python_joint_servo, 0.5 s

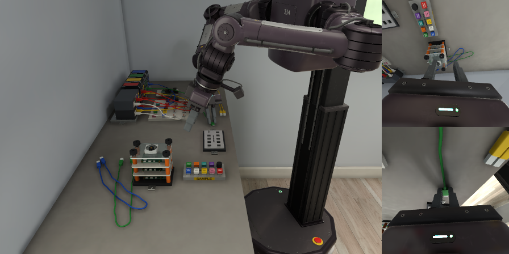R joints 78 56 -118 111 -38 -2 43, 361 -140 15, -3 41 -91, -100 -8 0, 15. L joints 91 65 -85 100 -74 -1 97, 555 294 249, 34 -17 -93, 47 88 1, 40. Torso joints 778. Base. Camera 712 1038 640, -18 -86 -47, -97 22 -3
right.servo_j([1.360, 0.974, -2.060, 1.941, -0.671, -0.039, 0.756])
right.gripper.move(0.015)
left.servo_j([1.591, 1.143, -1.483, 1.750, -1.287, -0.026, 1.685])
left.gripper.move(0.040)
torso.move(0.778)
base.move(0.000, 0.000, 0.000)

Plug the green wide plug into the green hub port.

right.servo_j([1.491, 1.170, -1.944, 2.136, -0.816, -0.015, 0.970])
right.gripper.move(0.000)
left.servo_j([1.592, 1.144, -1.483, 1.752, -1.288, -0.026, 1.686])
